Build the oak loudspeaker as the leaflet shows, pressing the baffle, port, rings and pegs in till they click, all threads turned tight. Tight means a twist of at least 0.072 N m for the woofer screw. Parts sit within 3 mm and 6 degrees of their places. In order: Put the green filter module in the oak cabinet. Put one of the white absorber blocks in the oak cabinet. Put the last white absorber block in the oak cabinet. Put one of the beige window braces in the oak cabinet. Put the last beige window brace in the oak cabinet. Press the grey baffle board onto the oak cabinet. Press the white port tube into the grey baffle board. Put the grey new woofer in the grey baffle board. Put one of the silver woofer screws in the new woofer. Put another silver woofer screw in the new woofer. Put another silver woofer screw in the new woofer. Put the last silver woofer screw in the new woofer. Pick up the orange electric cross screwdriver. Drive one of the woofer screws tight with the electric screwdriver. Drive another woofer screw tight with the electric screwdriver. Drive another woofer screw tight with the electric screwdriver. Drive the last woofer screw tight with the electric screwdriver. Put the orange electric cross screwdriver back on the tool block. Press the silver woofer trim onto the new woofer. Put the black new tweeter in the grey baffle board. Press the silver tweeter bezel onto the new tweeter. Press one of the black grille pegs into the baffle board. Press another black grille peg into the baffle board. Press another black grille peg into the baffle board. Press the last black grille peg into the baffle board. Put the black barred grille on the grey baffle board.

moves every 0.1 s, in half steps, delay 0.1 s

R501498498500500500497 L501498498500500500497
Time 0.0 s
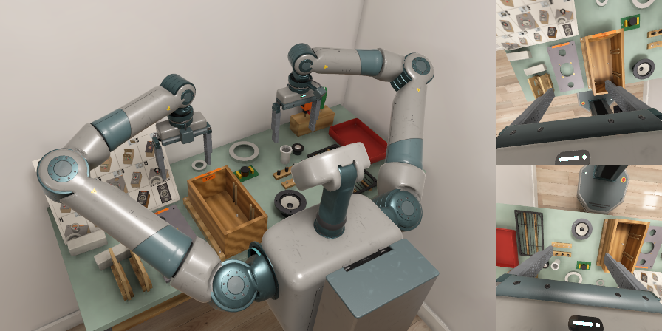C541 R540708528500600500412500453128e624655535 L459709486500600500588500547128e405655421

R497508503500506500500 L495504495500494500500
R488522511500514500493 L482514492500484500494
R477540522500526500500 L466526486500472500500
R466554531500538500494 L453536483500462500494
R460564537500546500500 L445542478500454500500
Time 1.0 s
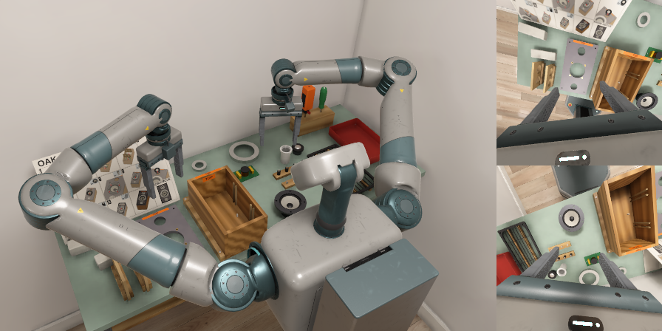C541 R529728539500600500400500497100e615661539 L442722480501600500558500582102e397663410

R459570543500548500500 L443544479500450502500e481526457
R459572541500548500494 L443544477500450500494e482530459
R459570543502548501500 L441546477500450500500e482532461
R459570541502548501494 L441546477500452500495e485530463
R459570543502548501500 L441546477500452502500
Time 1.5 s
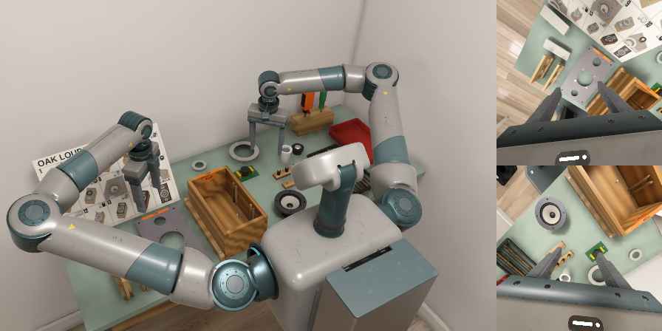C541 R519744549501600499406501533082e605667543 L429732476501600500524500597086e393669400

R459572541502548501494 L443544479500452502494
R459572543500548502500 L443544479500450502500
R461570542500548502494 L443544479500450500495
R461570542500548502500 L443544479500450500500
R461570541502548500496 L443544479500452500494
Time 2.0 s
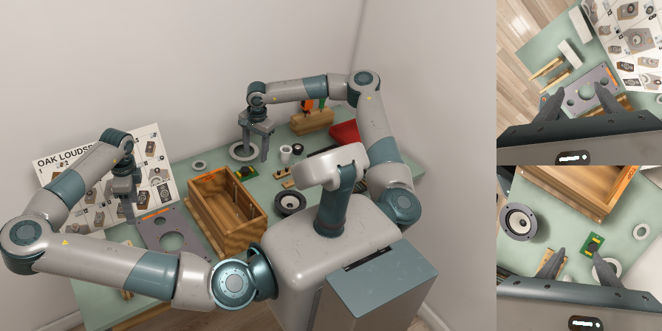C541 R510759558500600499423501564070e594675545 L416742471500600500487500599075e390676391

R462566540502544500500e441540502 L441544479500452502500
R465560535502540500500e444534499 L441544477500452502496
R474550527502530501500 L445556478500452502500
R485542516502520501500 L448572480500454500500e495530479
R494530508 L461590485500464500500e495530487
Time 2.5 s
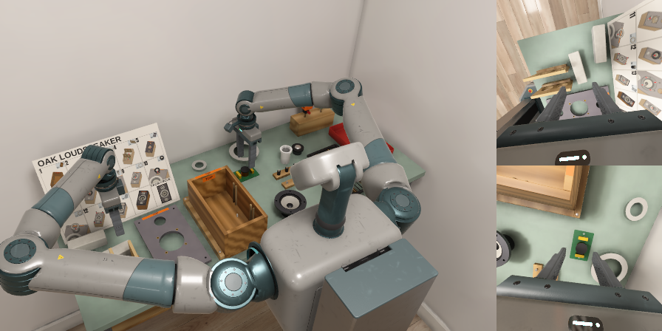C541 R502773566501600500446501584066e583683546 L404753467500600500452500588065e389683384

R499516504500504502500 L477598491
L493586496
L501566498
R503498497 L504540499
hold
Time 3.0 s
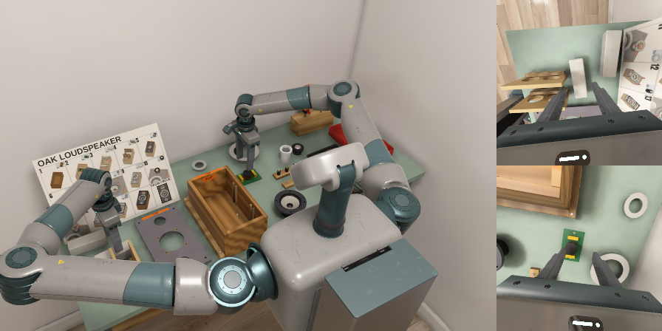C541 R502776567500600500448500586066e582686546 L399772466501600500442501581065e388689382

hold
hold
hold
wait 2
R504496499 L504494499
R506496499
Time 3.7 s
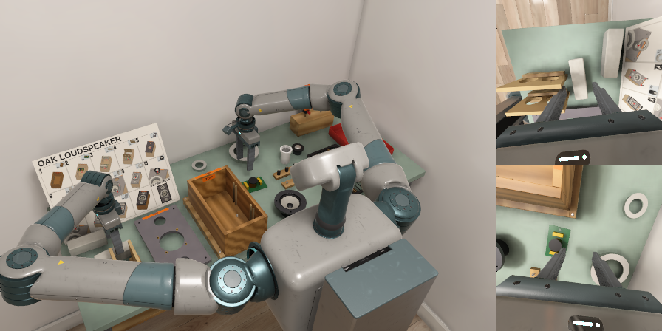C541 R502776567500600500448500585066e582686546 L399773466500600500442500582065e387690382

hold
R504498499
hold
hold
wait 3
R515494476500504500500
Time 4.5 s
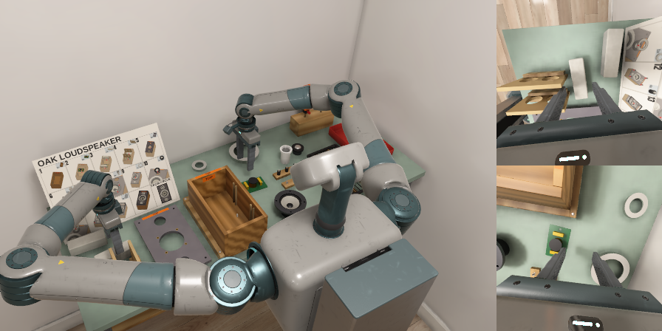C541 R502776567500600500448500585066e582685546 L400773466500600500442500582065e388690382

R527492450500510500500
R540488426500514500500
R544488419500516500500
R538498435500512500500
R524508457
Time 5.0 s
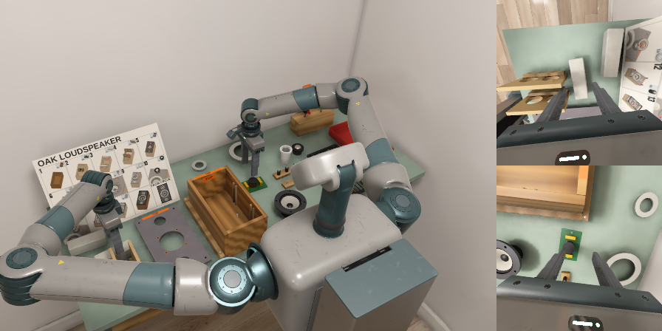C541 R507774556500600500454500589066e589682546 L400773466500600500442500582065e388690382

R511512479
hold
hold
hold
hold
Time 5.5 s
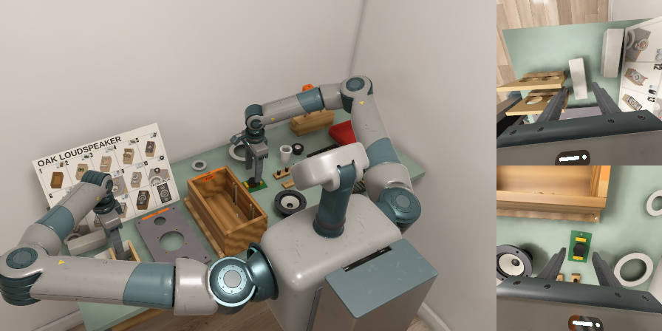C541 R510776551500600500457500590066e591681546 L400773466500600500442500582065e388690383

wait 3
R502518500500502500495
R502536501
R504552501e484528504
R504554501500500500495
R504546499
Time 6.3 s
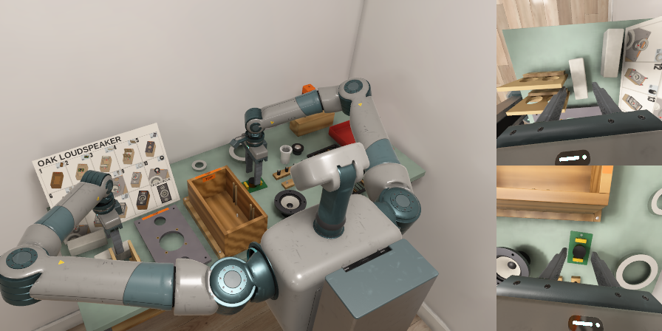C541 R510781551500600500457500590061e590684547 L400773466500600500442500582065e388690382

R501536498500500502496
R501520498
hold
hold
hold
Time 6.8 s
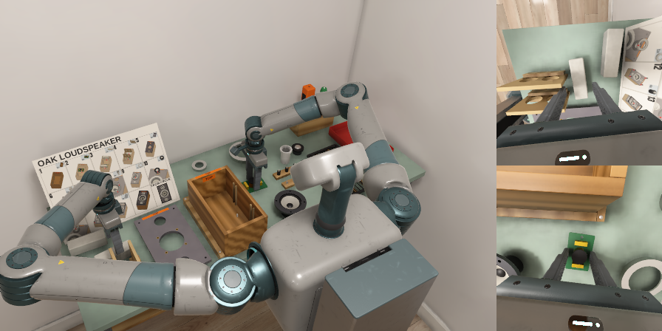C541 R510788551500600500457500591052e589688547 L400773466500600500442500582065e388690382

R502498500500500500495
hold
R502498500500500500495
hold
R504498499500500500495
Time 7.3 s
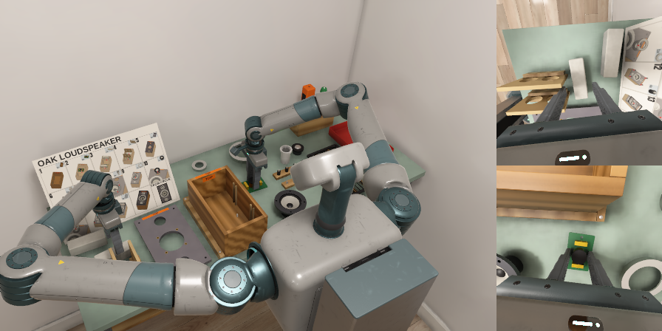C541 R510788551500600500457500591042e589688547 L400773466500600500442500582065e388690382

hold
R504498499500500500495
hold
hold
hold
R502476500500500500495
